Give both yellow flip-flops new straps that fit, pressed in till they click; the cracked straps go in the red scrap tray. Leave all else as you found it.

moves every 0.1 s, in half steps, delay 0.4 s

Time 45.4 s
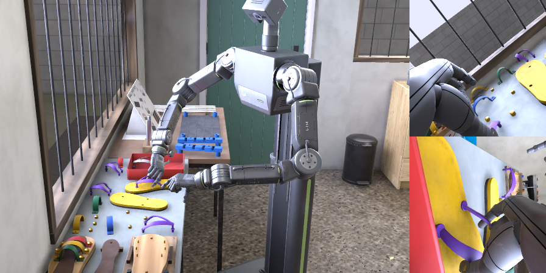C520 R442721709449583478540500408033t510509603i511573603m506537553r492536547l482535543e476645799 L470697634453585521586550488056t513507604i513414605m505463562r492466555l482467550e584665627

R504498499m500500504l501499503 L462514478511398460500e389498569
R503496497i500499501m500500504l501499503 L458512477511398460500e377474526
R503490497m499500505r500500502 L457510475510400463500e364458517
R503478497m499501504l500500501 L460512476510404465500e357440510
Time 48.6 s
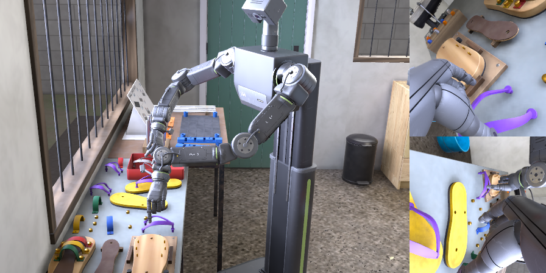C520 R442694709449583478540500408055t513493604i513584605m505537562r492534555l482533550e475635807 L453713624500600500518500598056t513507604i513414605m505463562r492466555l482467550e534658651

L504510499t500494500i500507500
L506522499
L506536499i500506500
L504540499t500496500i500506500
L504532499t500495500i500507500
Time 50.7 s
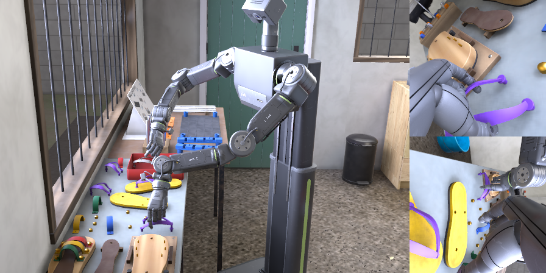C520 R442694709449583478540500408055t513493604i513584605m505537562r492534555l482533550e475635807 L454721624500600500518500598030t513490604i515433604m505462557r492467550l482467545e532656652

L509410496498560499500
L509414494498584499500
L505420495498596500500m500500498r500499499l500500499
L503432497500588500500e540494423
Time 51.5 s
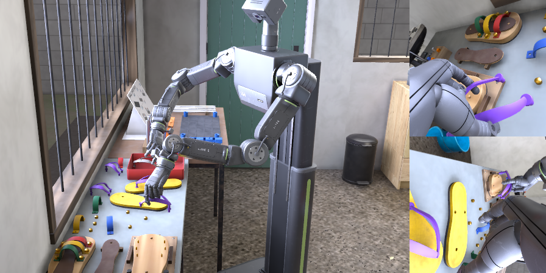C520 R442694709449583478540500408055t513493604i513584605m505537562r492534555l482533550e475635807 L454697624500600500560500580030t516490604i512433604m505462554r492465548l482465543e543664649

Lt500461489r499499499
hold
B500500499
B501503490
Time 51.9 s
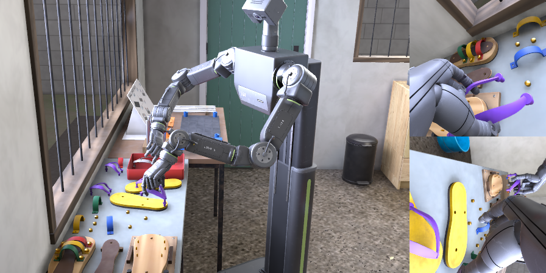C520 R442694709449583478540500408055t513493604i513584605m505537562r492534555l482533550e475635807 L454690624500600499582501557030t516490604i512433604m505461553r492465547l482465543e548662639

B504508473
B507514454
Lt500461489 B510517442
B510518438
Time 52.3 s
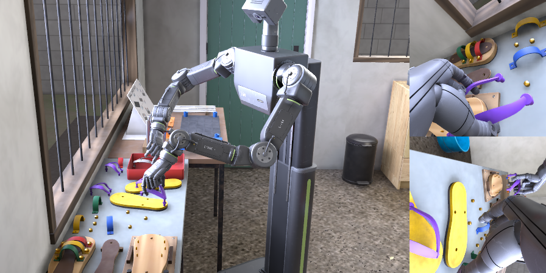C520 R442694709449583478540500408055t513493604i513584605m505537562r492534555l482533550e475635807 L454690624500600500582500557030t515490604i512433604m505461553r491464547l481465543e548662638

B510517441
B507515451
Lt500461489i506539487 B505510467
B502504485
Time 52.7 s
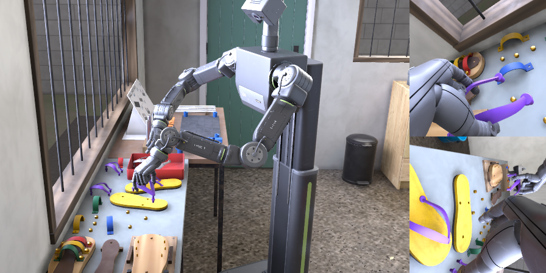C520 R441694719446583484529500404055t513493604i513584605m505537562r492534555l482533550e485635812 L443690633500600500588500547030t515490604i512433604m505461553r491464547l481465543e537662636

B501504487
B502509473
B503515454
B505519442
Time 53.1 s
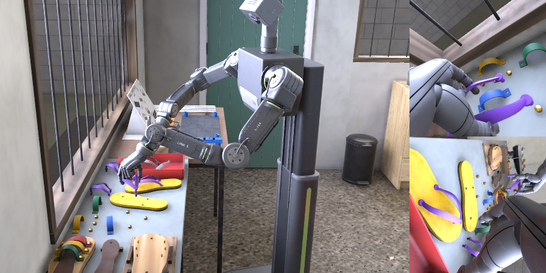C520 R441694731445583492515500401055t513493604i513584605m505537562r492534555l482533550e498635817 L430691646500600500594500534030t514490604i512433604m505461553r491464547l481465543e525662635

B505520438
B505519441
B503516453
B502510469
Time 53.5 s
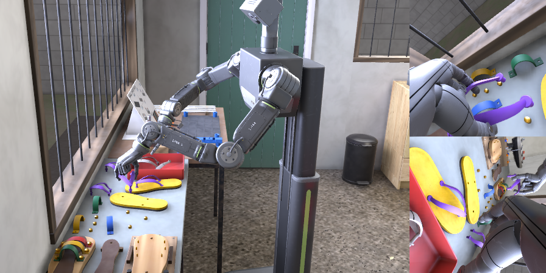C520 R442694738444583496507500400055t513493604i513584605m505537562r492534555l482533550e506635819 L425690654500600500596500527030t512490603i513433604m505461553r491464547l481465543e519662636

B501504485
B500504485
B499510472
B499516453
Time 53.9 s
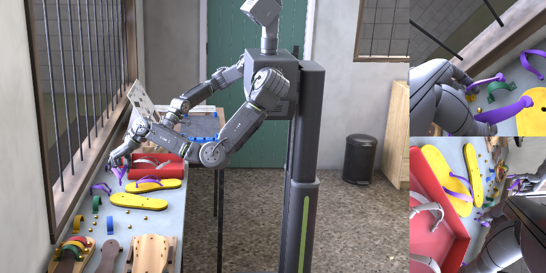C520 R448694750444583505491500400055t513493604i513584605m505537562r492534555l482533550e524635820 L417690670500600500599500510030t512490603i513433604m505461553r491464547l481465543e506662638

B500519441
B500521437
B499520442
B499516453
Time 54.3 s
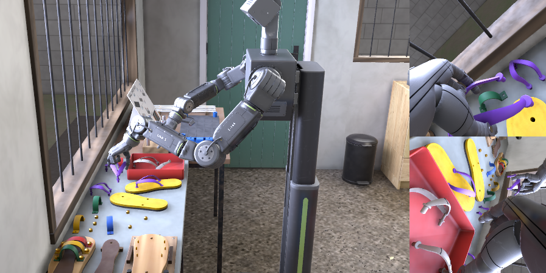C520 R450695756445583508485500401055t513493604i513584605m505537562r492534555l482533550e531635820 L415690678500600500600500504030t512490603i513433604m505461553r491464547l481465543e502662639

B500509469
hold
hold
hold
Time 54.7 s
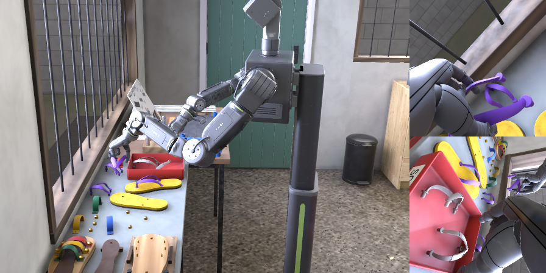C520 R461694766447583518468500405055t513493604i513584605m505537562r492534555l482533550e551635817 L413690696500600500599500487030t512490603i513433604m505461553r491464547l481465543e492662643

hold
hold
hold
hold
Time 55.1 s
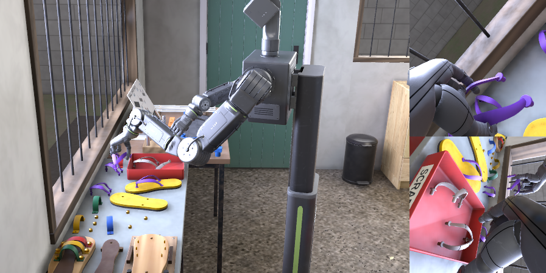C520 R465694770448583521463500407055t513493604i513584605m505537562r492534555l482533550e558635815 L413690702500600500598500482030t512490603i513433604m505461553r491464547l481465543e489662646

hold
L506506492500514502500
L512516483500530502500
L523526468501558504500
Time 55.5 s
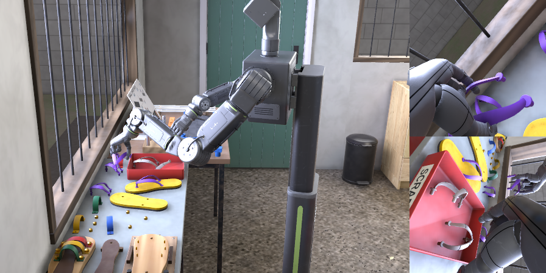C520 R465694770448583521463500407055t513493604i513584605m505537562r492534555l482533550e558635815 L413690702500600500598500482030t512490603i513433604m505461553r491464547l481465543e489662645

L530528454501582506500
L538522444502600508500
L539512440502610508500
L541504439502614508500
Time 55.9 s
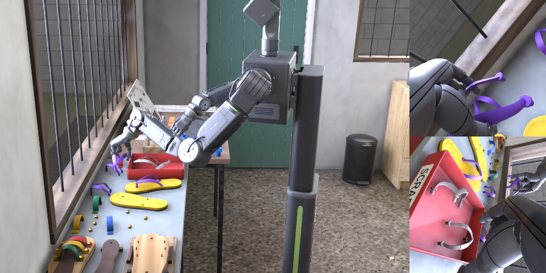C520 R465694770448583521463500407055t513493604i513584605m505537562r492534555l482533550e558635815 L414692701499600500597501475030t512490603i513433604m505461553r491464547l481465543e490662643

L541500439500614510500
L542500441498614511500t504462489
L542504441496614511500
L539516446496608511500e476466485
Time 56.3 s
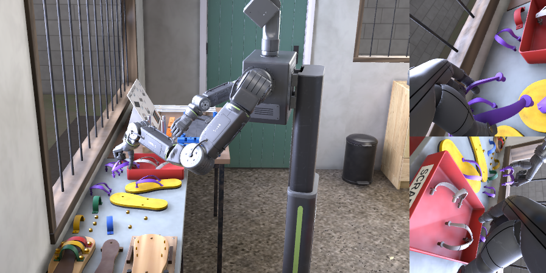C520 R465694770448583521463500407055t513493604i513584605m505537562r492534555l482533550e558635815 L419696693495600501569504428030t512490603i513433604m505461553r491464547l481465543e492661625

L536530451496600511500e469460491
L528552461497576507500e469464499
L518568471497550505500e478482511
L509574486499526502500e489504523
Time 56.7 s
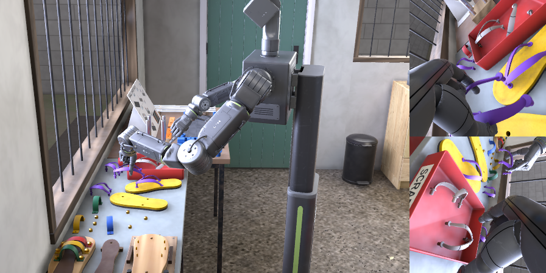C520 R465694770448583521463500407055t513493604i513584605m505537562r492534555l482533550e558635815 L426697683491599505508505400030t513490603i513433604m505461553r491464547l481465543e490654614

L505570495e497516530
L503552497
L504534499
L502518500
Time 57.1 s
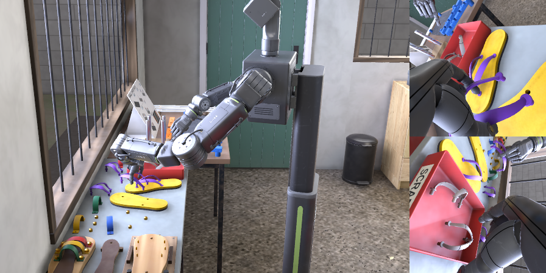C520 R465694770448583521463500407055t513493604i513584605m505537562r492534555l482533550e558635815 L431705676488599508459503409030t513490603i513433604m505461553r491464547l481465543e485648613

hold
hold
L502498500
hold
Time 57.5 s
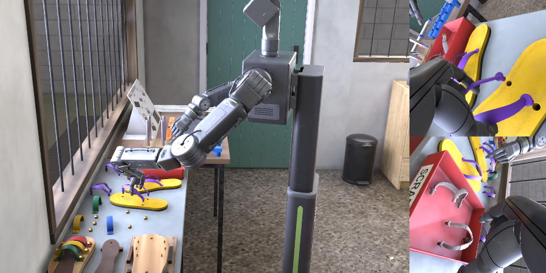C520 R465694770448583521463500407055t513493604i513584605m505537562r492534555l482533550e558635815 L432714676488599509455503411030t513490603i513433604m505461553r491464547l481465543e485651617

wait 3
L502498500
hold
hold
L500500500
L500502498502500501500
L500506498
L501508498502502501500
L501508498
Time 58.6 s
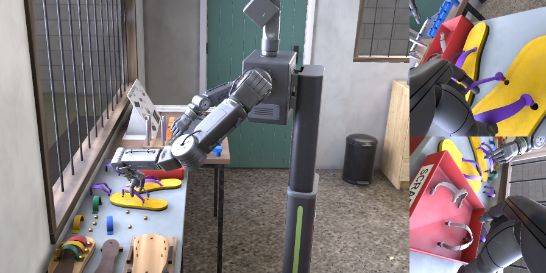C520 R465694770448583521463500407055t513493604i513584605m505537562r492534555l482533550e558635815 L432716676488599508455502411030t513490603i513433604m505461553r491464547l481465543e485651617

L501508498
L502510500
L502512500
L502512500
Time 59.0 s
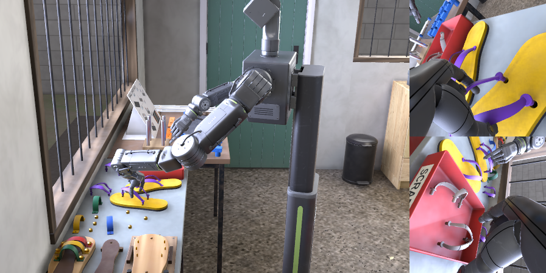C520 R465694770448583521463500407055t513493604i513584605m505537562r492534555l482533550e558635815 L431717676487599510455503411030t513490603i513433604m505461553r491464547l481465543e485652618

L502508500
hold
hold
L502500500
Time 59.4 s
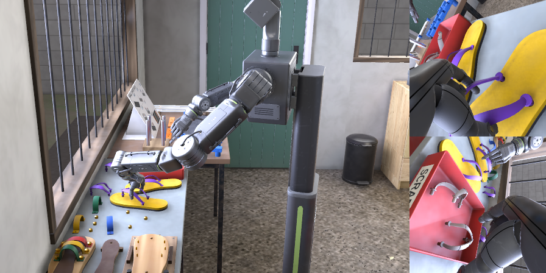C520 R465694770448583521463500407055t513493604i513584605m505537562r492534555l482533550e558635815 L431719675487599510454503411030t513490603i513433604m505461553r491464547l481465543e485652619

hold
hold
L502506500
L502512500
L502518500
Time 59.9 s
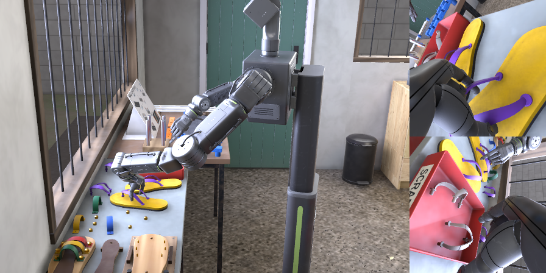C520 R465694770448583521463500407055t513493604i513584605m505537562r492534555l482533550e558635815 L431720675487599510454503411030t513490603i513433604m505461553r491464547l481465543e485653620

L502526500
L502530500
L501530498
L501530498
hold
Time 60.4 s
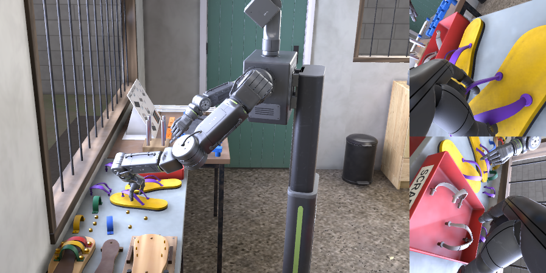C520 R465694770448583521463500407055t513493604i513584605m505537562r492534555l482533550e558635815 L431720676487599510454503411030t513490603i513433604m506461553r491464547l481465543e485653620

L496502499500500500500
hold
hold
hold
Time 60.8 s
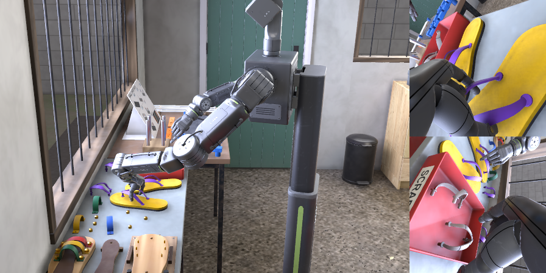C520 R466694770448583521463500407055t513493604i513584605m505537562r492534555l482533550e557635815 L431721676486598511454504411030t513490603i513434604m506461552r491464547l481465543e485653621

hold
L502502500
L503500497
hold
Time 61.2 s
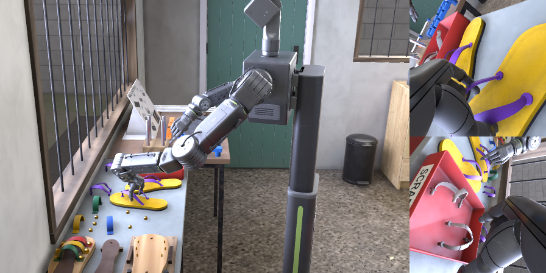C520 R465694770448583521463500407055t513493604i513584605m505537562r492534555l482533550e557635815 L431720676487598511454504411029t514489603i513433604m505461553r491464547l481465543e485653621

L505496497
L507492496498500499500
hold
L505492497
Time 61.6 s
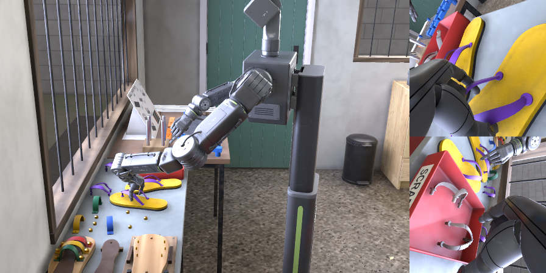C520 R465694770448583521463500407055t513493604i513584605m505537562r492534555l482533550e558635815 L431720676486598511454503411029t514489603i513433604m505461553r491464547l481465543e485653620

hold
hold
hold
L500502500t501474495i503526494
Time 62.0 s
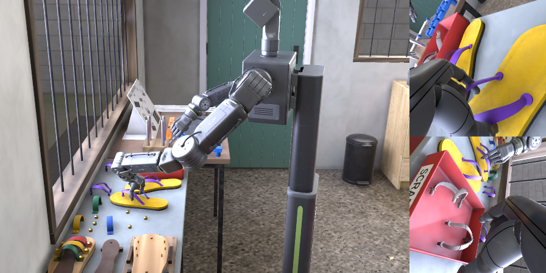C520 R465694770448583521463500407055t513493604i513584605m505537562r492534555l482533550e558635815 L431720675487599510454503411029t514490603i513433604m505462553r491464547l481465543e486653619

L500504500t500494500i500507500
L500504502t500501500i500500501
L500504502t500501500i499500500
Lt500501500i500501500
Lt500501500i500500499
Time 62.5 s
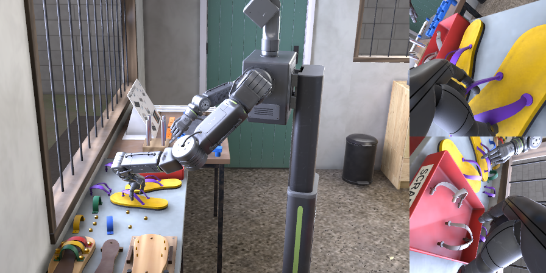C520 R465694770448583521463500407055t513493604i513584605m505537562r492534555l482533550e558635815 L431720675487599510454503411030t513490603i514433604m505462553r491464547l481465543e486653619

L501500498t500505500i500495500m500500502r500500501l500500501
Lt499512500i500488501m500502506r500502505l501502503
L503500495t499517500i500484501m500501506r500501504l500501504
Lt499511500m500500507r501502504l501502504
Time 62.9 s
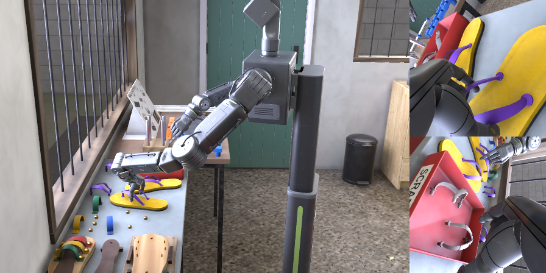C520 R465694770448583521463500407055t513493604i513584605m505537562r492534555l482533550e558635815 L431720675487599510454503411035t514493604i513430604m505462552r491464547l481465543e485653620

L503494497t500504500i500496500m500499507r500501504l501501504
L504484499m500500506r500501504
L502462500m499500506r500499503
L504442501500498502500m500501501r500500502l500500501
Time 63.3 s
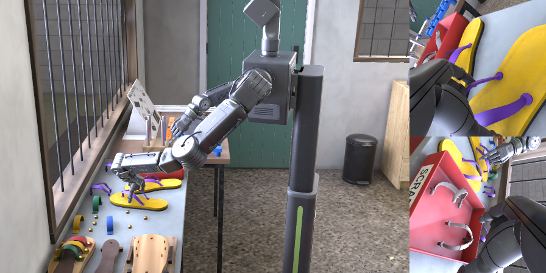C520 R465694770448583521463500407055t513493604i513584605m505537562r492534555l482533550e558635815 L431720675487599510454503411055t513507604i513415605m505463557r491465551l481466546e485653620

L516426500507488503500m500500498r500500501l500500501
L537422500513474505500
L569430496525450509500
L595444494533432511500e605478367
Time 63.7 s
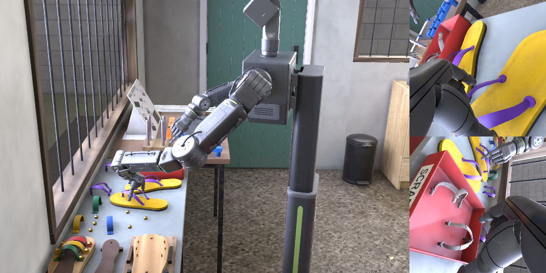C520 R465694770448583521463500407055t513493604i513584605m505537562r492534555l482533550e558635815 L431717675487599510454503411057t513508604i513414605m505463565r492466555l482467549e486652618

L612454495538422512500e616466371
L615460498540422513500e617464393
L605462502538432512500e619490429
L590466506535446510500e628526466
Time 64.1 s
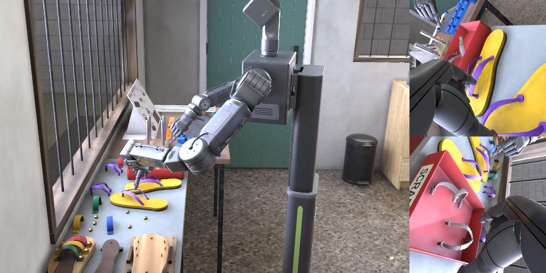C520 R465694770448583521463500407055t513493604i513584605m505537562r492534555l482533550e558635815 L438704675481597514472509404057t513508604i513414605m505463562r492466555l482468550e492650605

L559476505524464507500e607538492
L531488499e564528502
L509498496504492501500e525510502
L501502498e506502499
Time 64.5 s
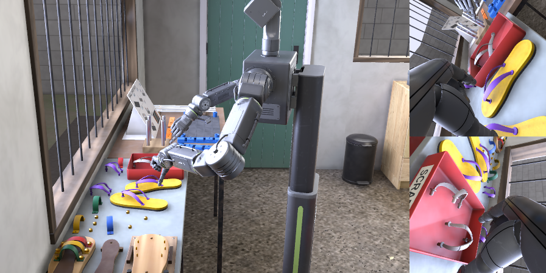C520 R465694770448583521463500407055t513493604i513584605m505537562r492534555l482533550e558635815 L456697675465591522515529405057t513508604i513414605m505463562r492466555l482468550e513645586

hold
hold
hold
hold
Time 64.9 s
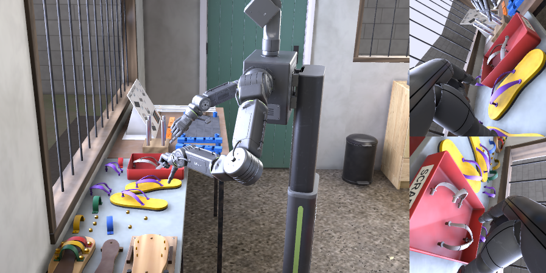C520 R465694770448583521463500407055t513493604i513584605m505537562r492534555l482533550e557635815 L461695675460588525525536410057t513508604i513414605m505463562r492466555l482468550e526650585

R502500500
hold
hold
hold
hold
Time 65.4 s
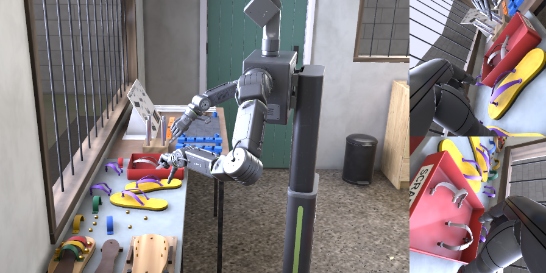C520 R465694770448583521463500407055t513493604i513584605m505537562r492534555l482533550e558635815 L461695675460588525525537410057t513508604i513414605m505463562r492466555l482468550e526650585

hold
hold
hold
hold
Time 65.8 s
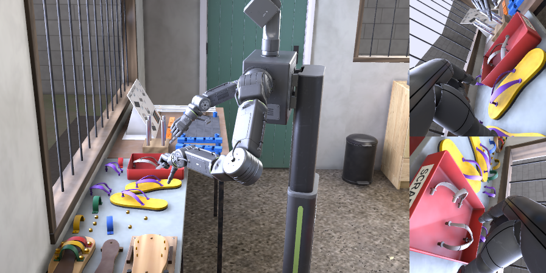C520 R465694770448583521463500407055t513493604i513584605m505537562r492534555l482533550e557635815 L461695675460588525525536410057t513508604i513414605m505463562r492466555l482468550e526650585

hold
hold
hold
hold
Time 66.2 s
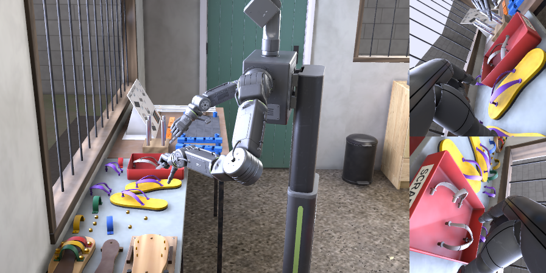C520 R465694770448583521463500407055t513493604i513584605m505537562r492534555l482533550e557635815 L461695675460588525525536410057t513508604i513414605m505463562r492466555l482468550e526650585

done
